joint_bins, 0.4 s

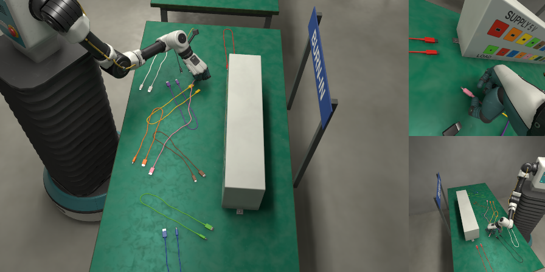R joints 19 6 62 -32 -76 99, 481 -388 18, 13 0 -99, -2 -100 0, 12, tips 17 28 107, 18 66 108, 7 44 74, -10 40 66, -22 39 60. Torso joints 439. Base. Camera -531 -1156 1344, 47 34 -82, 62 -79 3

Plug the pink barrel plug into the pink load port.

143 125 90 120 137 157 31 128 128 128 128 128 128 128 128 128 128 128 128 128 128 128 128 128 128 128
